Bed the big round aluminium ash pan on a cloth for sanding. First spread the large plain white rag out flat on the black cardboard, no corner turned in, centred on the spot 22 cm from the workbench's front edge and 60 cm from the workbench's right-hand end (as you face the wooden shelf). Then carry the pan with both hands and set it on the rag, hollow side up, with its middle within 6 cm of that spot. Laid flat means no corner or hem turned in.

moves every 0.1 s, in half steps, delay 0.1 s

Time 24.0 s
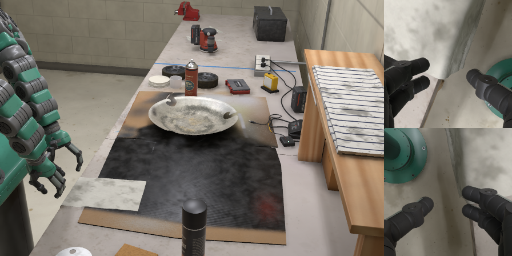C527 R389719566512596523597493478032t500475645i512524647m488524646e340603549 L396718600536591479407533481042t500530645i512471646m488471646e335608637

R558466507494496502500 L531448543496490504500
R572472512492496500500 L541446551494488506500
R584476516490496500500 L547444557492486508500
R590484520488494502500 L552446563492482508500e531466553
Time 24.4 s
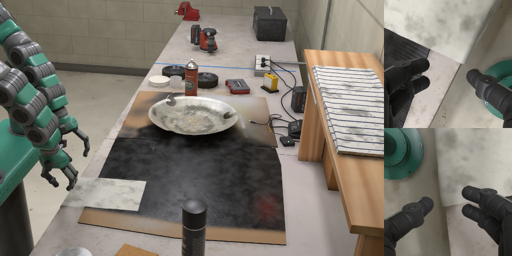C527 R401712567511598519598493481032t500475645i512524647m488524646e349599554 L403707608535591478408529474042t500530645i512471646m488471646e337601646

R591490522488494502500 L558446567490480508500e531470551
R592494518488494500500 L560450570490480508500e539470553
R592498520490496500500 L560456572490482508500e547472555
R592504520488496500500 L564462574490480508500
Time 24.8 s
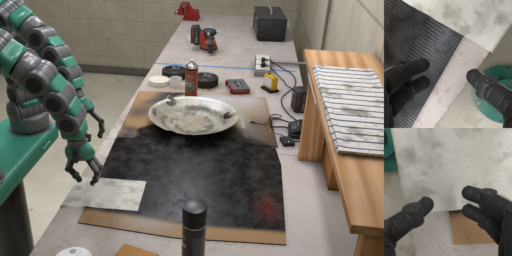C527 R420709571508599512599494486032t500475645i512524647m488524646e367598563 L414696622533591476411521460042t500530645i512471646m488471646e345594658

R588506520488494500500 L566464574490480508500
R580510518490494500500 L566468576490480510500
R570508514492496500500 L566474576490480508500
R558506511492496498500 L560478572490480508500
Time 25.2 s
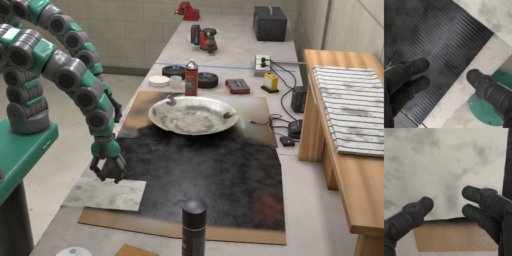C527 R438710575507600504599494490032t500475645i512524647m488524646e385600572 L428688638530591473417512446042t500530645i512471646m488471646e356589670

R546506511494498498500 L554480563490482508500
R534502507496498498500 L547482551492484506500
R522502505496498500500 L537488541494488504500
R510504502 L523492531496492504500
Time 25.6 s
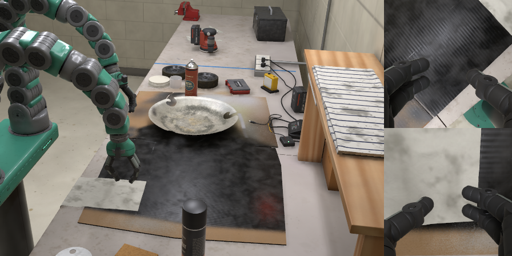C527 R449711577507600500599493492032t500475645i512524647m488524646e394603578 L440683652529591470424503435042t500530645i512471646m488471646e366587680

L516494520498494502500
L508496510
R500500500
hold
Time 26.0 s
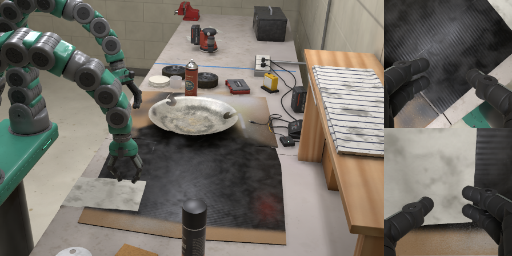C527 R450712578507600499600493493032t500475645i512524647m488524646e395604579 L444682656529591470427500431042t500530645i512471646m488471646e370586683

hold
R500508500
R504516500500500502500
R506528500502502506500
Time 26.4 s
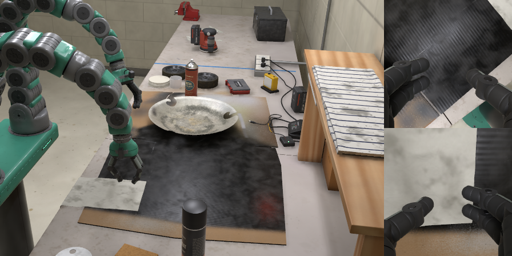C527 R450713578507600499600493493032t500475645i512524647m488524646e395604579 L444682656529591470427500431042t500530645i512471646m488471646e369586683

R510538500502502508500
R510542498500500508500
R510540498500500506500
R506534500
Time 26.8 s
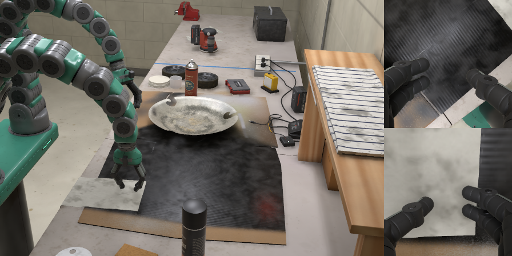C527 R452720578501600500600499492032t500475645i512524647m488524646e402609579 L444682656529591470427500431042t500530645i512471646m488471646e369586683

R502524500
R500514500
R502508500
R502504500500500500500
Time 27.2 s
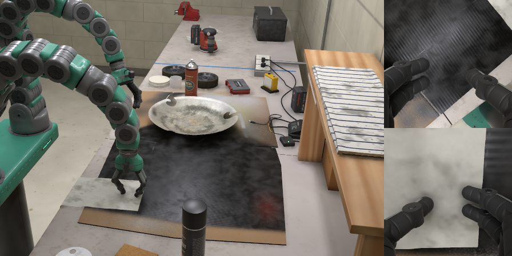C527 R452725578500600500600500492032t500475645i512524647m488524646e405613578 L444682656529591470427500431042t500530645i512471646m488471646e369586683

hold
hold
Rt500505500i500495500m500495500
hold
Ri500495500
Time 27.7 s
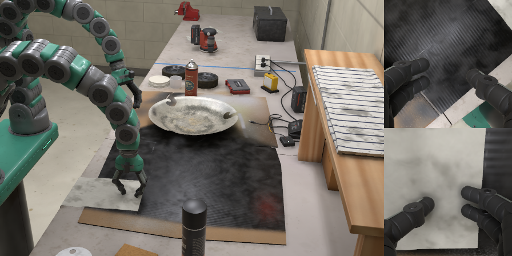C527 R453726578500600500600500492027t500477645i512522647m488522646e406613578 L444682656529591470427500431042t500530645i512471646m488471646e369586683

R500500500t500505500i500495500m500495500
Ri500495500
Rt500505500i500495500m500495500
Rt500505500i500495500m500495500
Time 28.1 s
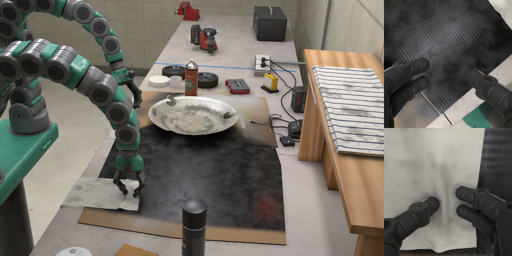C527 R453726578500600500600500492017t500482645i512516647m488516646e406613578 L444682656529591470427500431042t500530645i512471646m488471646e369586683

Rt500505500i500495500m500495500
Rt500505500i500495500m500495500
Rt500505500i500495500m500495500
Rt500505500i500495500m500495500
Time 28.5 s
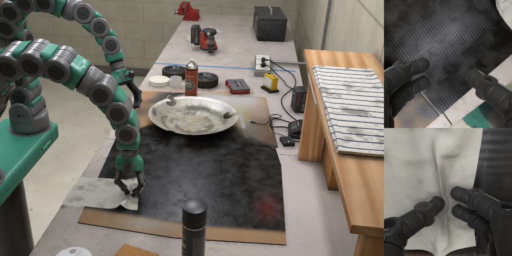C527 R453725578500600500600500492005t500488645i512510647m488511647e406613578 L444682656529591470427500431042t500530645i512471646m488471646e369586683

Rt500505500i500495500m500495500
Rt500505500i500494500m500495500
Rt500505500i500494500m500495500
Rt500506499i500494499m500494499
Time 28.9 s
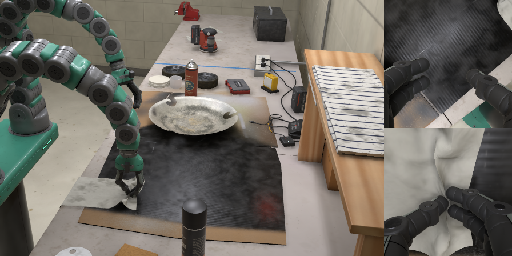C527 R453725578500600500600500492000t500492646i512506647m488507647e406613578 L444682656529591470427500431042t500530645i512471646m488471646e369586683

Rt500507497i500494497m500494497
Rt500519490i500484492m500485493
Rt500529481i500476486m500477487
Rt500532478i500474484m500474485
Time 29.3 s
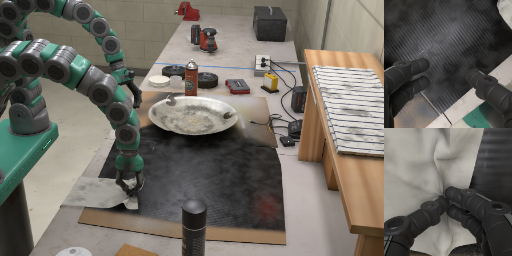C527 R453725578500600500600500492000t500494646i512504647m488505647e406613578 L444682656529591470427500431042t500530645i512471646m488471646e369586683

Rt500531479i500474485
Rm500476486
hold
hold
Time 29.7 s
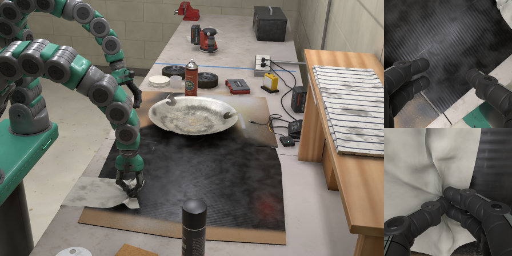C527 R453725578500600500600500492000t500495645i512503647m488504647e406613578 L444682656529591470427500431042t500530645i512471646m488471646e369586683

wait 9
R502500498
R506500498
R514500496
R522500497
